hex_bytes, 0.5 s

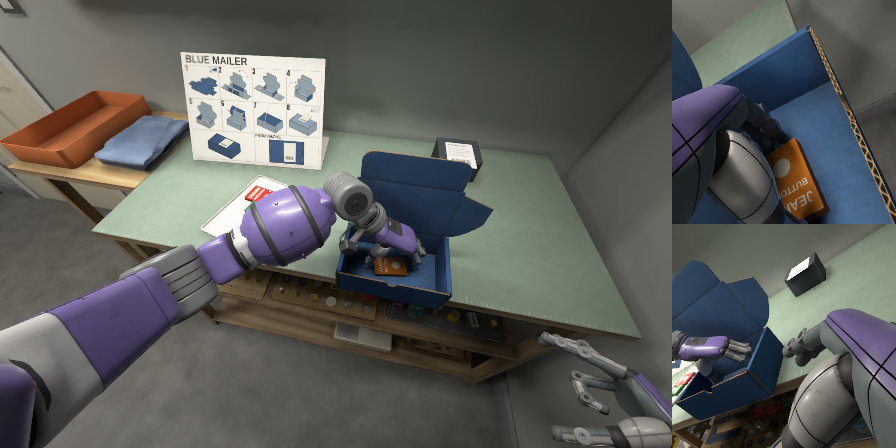R 304 417 63, -88 35 33, 36 0 93, 96, tips 15 -12 123, 24 106 124, 6 107 125, -10 40 66. L 123 501 301, 0 100 0, -100 0 3, 81, tips 15 1 124, 21 -94 125, 4 -94 126, -13 -95 122. Base. Head 13 50. Camera 519, 0 77 64, 100 0 0

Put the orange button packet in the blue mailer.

8008008008008008000008008008008008008008008008008008008008108026818067FF7C74307FF7C180080183880180084980D7FF836800800800800800800
